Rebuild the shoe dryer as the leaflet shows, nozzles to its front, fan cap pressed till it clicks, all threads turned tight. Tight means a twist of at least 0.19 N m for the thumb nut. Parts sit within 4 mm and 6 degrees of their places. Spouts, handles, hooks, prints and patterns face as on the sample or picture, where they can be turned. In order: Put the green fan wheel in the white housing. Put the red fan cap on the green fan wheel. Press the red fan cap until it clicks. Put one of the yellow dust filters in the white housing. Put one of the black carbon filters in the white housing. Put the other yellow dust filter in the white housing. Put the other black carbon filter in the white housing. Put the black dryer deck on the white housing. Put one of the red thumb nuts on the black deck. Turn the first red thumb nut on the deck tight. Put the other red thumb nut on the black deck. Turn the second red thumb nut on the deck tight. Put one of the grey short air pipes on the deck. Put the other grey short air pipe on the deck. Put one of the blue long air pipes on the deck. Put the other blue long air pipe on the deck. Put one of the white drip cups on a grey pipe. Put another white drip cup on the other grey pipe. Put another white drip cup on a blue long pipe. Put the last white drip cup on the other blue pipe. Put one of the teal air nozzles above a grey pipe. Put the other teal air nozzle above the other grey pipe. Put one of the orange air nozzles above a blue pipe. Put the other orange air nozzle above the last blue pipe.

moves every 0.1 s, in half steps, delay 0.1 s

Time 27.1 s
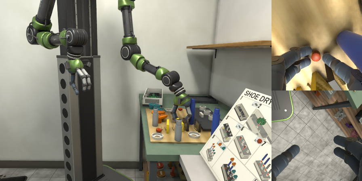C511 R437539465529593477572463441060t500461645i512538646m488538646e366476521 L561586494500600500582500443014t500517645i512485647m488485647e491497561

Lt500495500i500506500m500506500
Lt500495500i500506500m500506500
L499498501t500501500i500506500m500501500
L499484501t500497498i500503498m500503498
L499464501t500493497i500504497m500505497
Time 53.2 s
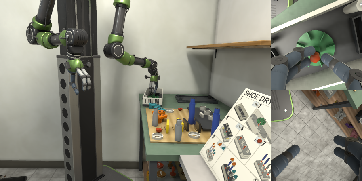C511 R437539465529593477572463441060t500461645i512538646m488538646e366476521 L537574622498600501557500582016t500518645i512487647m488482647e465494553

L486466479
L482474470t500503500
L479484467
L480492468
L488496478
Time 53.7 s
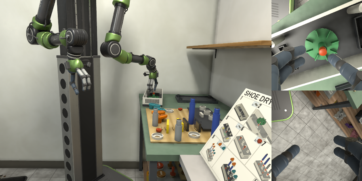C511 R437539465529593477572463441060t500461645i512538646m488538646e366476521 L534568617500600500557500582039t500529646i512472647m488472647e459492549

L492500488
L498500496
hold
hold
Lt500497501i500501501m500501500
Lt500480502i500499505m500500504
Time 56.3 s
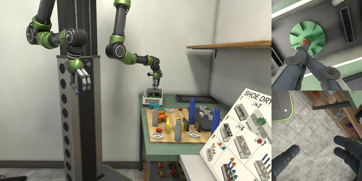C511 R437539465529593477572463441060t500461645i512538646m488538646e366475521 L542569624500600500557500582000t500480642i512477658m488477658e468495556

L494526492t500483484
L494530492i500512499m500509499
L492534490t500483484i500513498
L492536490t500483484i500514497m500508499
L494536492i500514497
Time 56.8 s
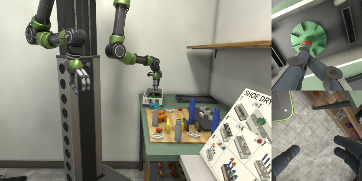C511 R436539465529593477572463441060t500461645i512538646m488538646e366475521 L542570624500600500557500582000t500483642i512480657m488479658e468495556

Lt500482483i500514497
Li500514497
Lt500481482i500515497
Lt500481482i500515497
Li500516496
Li500517496
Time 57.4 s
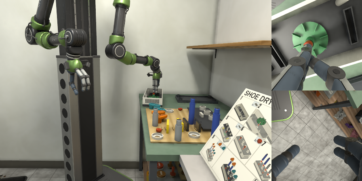C511 R436539464529593477572463441060t500461645i512538646m488538646e366475521 L542570623499600500557501582000t500485642i512483657m488481657e468495557

Li500516496
L500524500i500515497
L502514504
L505500507i500514497
L505488507i500513497
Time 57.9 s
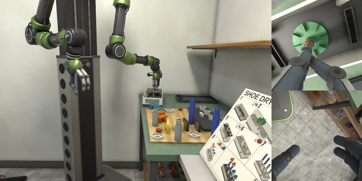C511 R436539465529593477572463441060t500461645i512538646m488538646e366476521 L542570623499600499557502582000t500485641i512483657m488481657e468496556

L497480500i500511498
L484478488i500506499
L466484469i500505499
L451492455i500504499
L451500453
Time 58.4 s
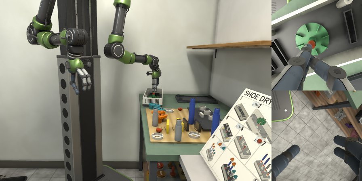C511 R437539465529593477572463441060t500461645i512538646m488538646e366476521 L538567620500600500557500582000t500485641i512483657m488481657e463494552

L456506460
L472508474
Li500504499
hold
hold
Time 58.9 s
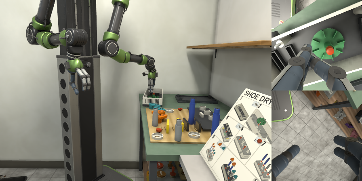C511 R437539465529593477572463441060t500461645i512538646m488538646e366476521 L532568615501600500557500582000t500485641i512482657m488481657e457491548

hold
Lt500486487i500501500m500499500
Lt500507500i500483501m500484501
Lt500534507i500463497m500469498
Lt500567508i500453494m500448492
Lt500581501i500453489m500455490
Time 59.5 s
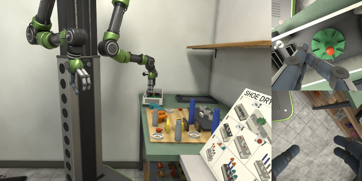C511 R437539465529593477572463441060t500461645i512538646m488538646e366476521 L532568615500600500557500582020t500501645i512462658m488466658e457491548

Li500471491m500470492
Lt500534493i500485494m500484494
Lt500513497i500488495m500488495
Lt500507499m500488494
Lt500491501i500492497m500492496
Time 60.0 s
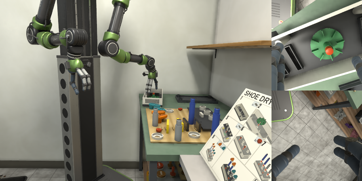C511 R437539465529593477572463441060t500461645i512538646m488538646e366476521 L533568616501600500557499582126t500574644i512432651m488429650e457491548

Lt500475505m500493497
Lt500475505m500509503
Lt500475502
Lt500475499
Lt500475498
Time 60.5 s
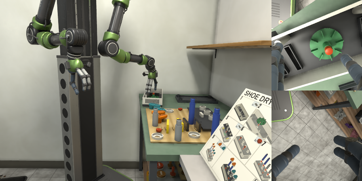C511 R437539465529593477572463441060t500461645i512538646m488538646e366476521 L532568615501600500557499582094t500546648i512432651m488437653e457491548

Lt500480498
Lt500488498
hold
hold
L503498506t500495500i500501496m500491493
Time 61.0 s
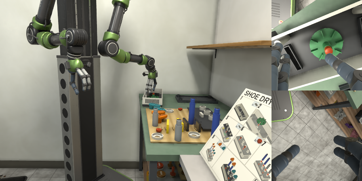C511 R437539465529593477572463441060t500461645i512538646m488538646e366476521 L532568615501600500557499582069t500523645i512432651m488442654e457491548

L509496514i500506496m500496492
L515496522m500498493
L520500526i500506498
L520506526i500509499m500507498
L515510522i500511500m500510500
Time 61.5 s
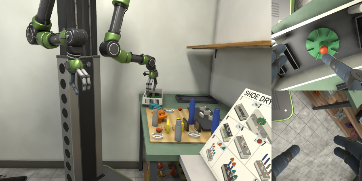C511 R437539465529593477572463441060t500461645i512538646m488538646e366475521 L535568619500600500557500582062t500518646i512439647m488439647e461493550

L511514515i500511500m500511500
L506518508i500512500m500512500
L502520504i500512500m500511500
L500520503i500512500m500511500
L500520500i500512500m500512500
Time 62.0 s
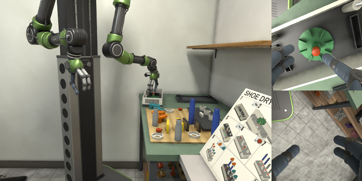C511 R437539465529593477572463441060t500461645i512538646m488538646e366476521 L536571621500600500557500582045t500518646i512457647m488456647e464494552

L500518500i500512500m500512500
L500516500i500512500m500512500
L500514500i500512500m500512500
L500510500i500512500m500512500
L500506500i500511500m500513500
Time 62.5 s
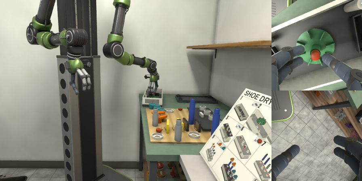C511 R437539465529593477572463441060t500461645i512538646m488538646e366476521 L536575621500600500557500582028t500518646i512474647m488472647e464494553

L500504500t500494498i500504499m500504499
Lt500500499i500503500m500503500
Lt500501500i500502500m500503500
hold
Li500502500
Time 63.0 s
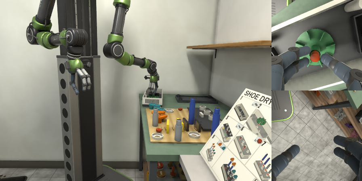C511 R437539465529593477572463441060t500461645i512538646m488538646e366476521 L537575621500600500557500582019t500517645i512482647m488481647e464494553

hold
Lt500496500i500505500m500506500
Li500505500
Lt500496500i500505500m500506500
Lt500496501i500505500m500501500
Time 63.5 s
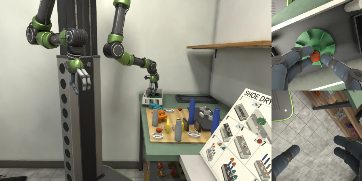C511 R437539465529593477572463441060t500461645i512538646m488538646e366476521 L536575621500600500557500582010t500514645i512487647m488487647e464494553

Lt500496500i500505500
Lt500499500i500501500m500503499
Lt500500499i500501499m500504499
hold
L500498500t500499499m500503499
L500496500
L500494500
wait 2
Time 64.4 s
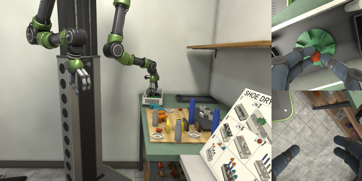C511 R437539465529593477572463441060t500461645i512538646m488538646e366476521 L536575621500600500557500582009t500514645i512488647m488488647e464494552

L500496500
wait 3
Lm500502499
L500496500t500499500i500501500m500501500
Lt500501500i500499500m500499500
L500494500t500503500i500498500m500498500
L501480499t500504500i500496500m500496500
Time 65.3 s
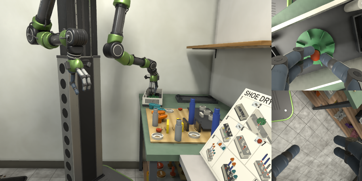C511 R437539465529593477572463441060t500461645i512538646m488538646e366475521 L536574621500600500557500582010t500514646i512487647m488487648e464494552

L504464493t500505500i500495500m500495500
L520454467501508501500t500503500
L540454436501518501500m500497499
L561462407504528501500m500499499
L570468391504532501500m500500499
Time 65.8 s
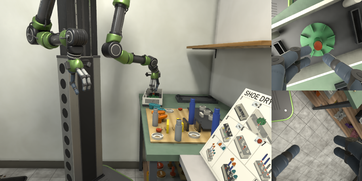C511 R437539465529593477572463441060t500461645i512538646m488538646e366476521 L540567615500600501561499579020t500519646i512482647m488482647e459493554

L574476381504534501500
L574478378504534501500
L568482372504532501500
L556482367504532501500
L542484362501530501500
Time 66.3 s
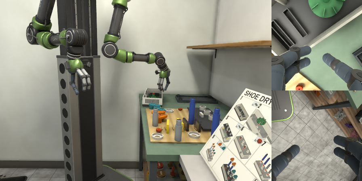C511 R437539465529593477572463441060t500461645i512538646m488538646e366476521 L555562591499600506578497562020t500519646i512482647m488482646e458494567

L525486357503530503500
L508486355503530503500
L494488356503532503500
L478490358503532503500
L467492359502532504500
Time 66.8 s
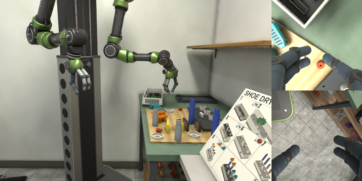C511 R437539465529593477572463441060t500461645i512538646m488538646e366476521 L559559562500600509590496544020t500519646i512482647m488482646e462495577

L463492360503532506500
L464494359503532506500
L470494358503530506500
L477496357503526506500
L486496355503522506500
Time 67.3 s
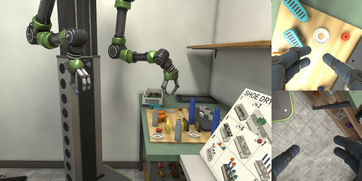C511 R437539465529593477572463441060t500461645i512538646m488538646e366476521 L552557533499599513597498523020t500519646i512482647m488482646e473496579

L495498354503518506500
L505500353504514504500
L512502354
L518506356504504501500
L519514360504500501500
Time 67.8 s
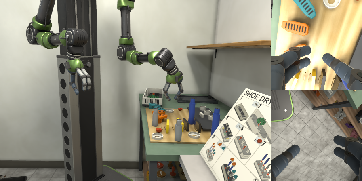C511 R437539465529593477572463441060t500461645i512538646m488538646e366475521 L552558503499599516599499512020t500519646i512482647m488482646e489497561

L519530379
L515548400503498500500
L510558439
L503556470500500500500
L501538493
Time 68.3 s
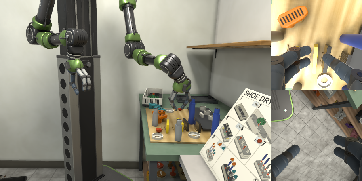C511 R437539465529593477572463441060t500461645i512538646m488538646e366475521 L555566481498598520599499513020t500519646i512482647m488482646e498492542

hold
hold
hold
hold
hold
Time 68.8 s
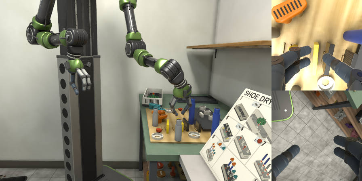C511 R437539465529593477572463441060t500461645i512538646m488538646e366475521 L556570481498598519599500512020t500519646i512482647m488482646e499492541

hold
L497498503
hold
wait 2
L496512502t500499500i500502499
L494524500i500501499m500501500
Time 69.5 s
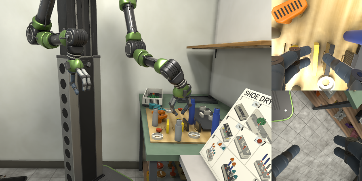C511 R437539465529593477572463441060t500461645i512538646m488538646e366476521 L555570481498598519599500512020t500519646i512482647m488482646e499492541

L494536500
L496540502
L497534503
L499526501
hold
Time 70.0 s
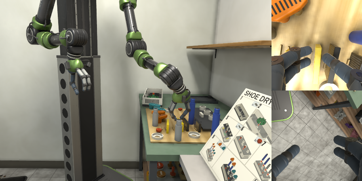C511 R437539465529593477572463441060t500461645i512538646m488538646e366475521 L555577481498598519599500512018t500518646i512483646m488483646e500491539

hold
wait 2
L500500503t500496500i500503500m500504500
L503502503t500495500i500504500
Lt500495500m500505500
Lt500495500i500504500m500505500
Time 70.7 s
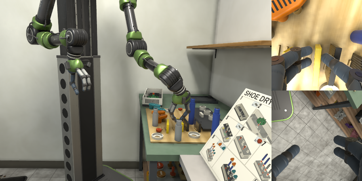C511 R437539465529593477572463441060t500461645i512538646m488538646e366476521 L555578481498598519599500512013t500515646i512485646m488485646e500491538

Lt500495500i500504500m500505500
L500496503t500500499i500501500m500499500
L500482503t500497498i500502499m500502499
L500462503t500493497i500504498m500505498
L499430504t500492497i500505498m500507497
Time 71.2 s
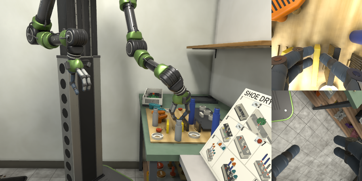C511 R437539465529593477572463441060t500461645i512538646m488538646e366476521 L555577481498598519599499512009t500513645i512487646m488487647e500491539

L498406511
L496398540499498501500
L495404574499496501500
L494424608497492503500i500505498
L492442628497490503500
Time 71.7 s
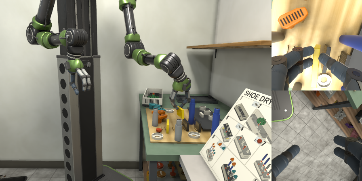C511 R437539465529593477572463441060t500461645i512538646m488538646e366476521 L555559488498598518599500514007t500512645i512487646m488488646e494495551

L492458639496486502500
L491470643496484502500
L491478643497480500500
L491484643499478501500
L491488641500474500500
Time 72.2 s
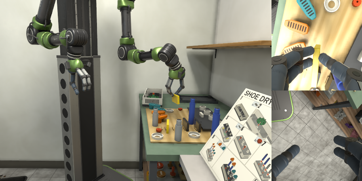C511 R437539465529593477572463441060t500461645i512538646m488538646e366476521 L553551516495599514597502524007t500512645i512487646m488488646e482497571

L492490642500472500500
L492494642500470500500
L492496642500466500500
L492500642500462500500
L492504642501460499500
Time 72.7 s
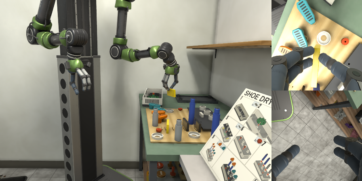C511 R437539465529593477572463441060t500461645i512538646m488538646e366476521 L552550542492599511591503542007t500512645i512487646m488488646e470496578

L494508643501458499500
L495510642501456499500
L495512642501454499500
L492512642503454500500
L491512643503454500500
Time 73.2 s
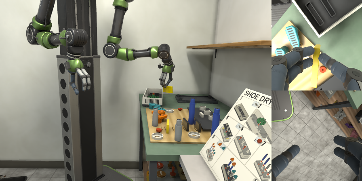C511 R437539465529593477572463441060t500461645i512538646m488538646e366476521 L551551572489599508574503567007t500512645i512487646m488488646e460494574

L489512642504456501500
L487510642504458501500
L485510641504460501500
L482510641503462503500
L481508642503464503500
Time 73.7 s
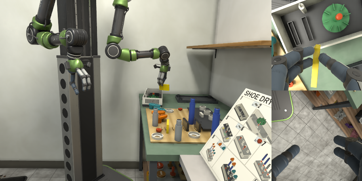C511 R437539465529593477572463441060t500461645i512538646m488538646e366475521 L547553604486599504547503588007t500512645i512487646m488488646e465496563

L478508643503466503500
L475506643503468503500
L475506643503472503500
L474508641502474504500
L474516641502478504500
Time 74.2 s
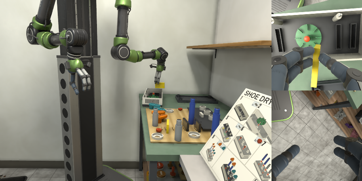C511 R437539465529593477572463441060t500461645i512538646m488538646e366475521 L542555633484599501526503597007t500512645i512487646m488488646e479497566

L474526636502482504500
L478548613502486504500
L484568583500490503500
L492574547
L497564521
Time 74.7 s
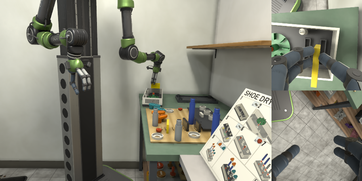C511 R437539465529593477572463441060t500461645i512538646m488538646e366476521 L537564656481598498514505599007t500512645i512487646m488488646e490497576

L500540506
hold
hold
hold
hold
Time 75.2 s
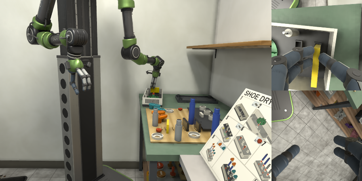C511 R437539465529593477572463441060t500461645i512538646m488538646e366476521 L537571658481598498514504599007t500512645i512487646m488488646e491497578

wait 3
L500498497
Lt500495498i500506497
hold
hold
L497500500495500493500
L496500502491502486500
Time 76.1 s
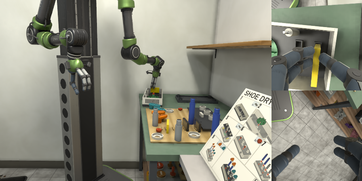C511 R437539465529593477572463441060t500461645i512538646m488538646e366476521 L538571658481598498514504599007t500512645i512488646m488488646e490497577

L494502503491502486500
hold
L499502499
L500504497
L500506497
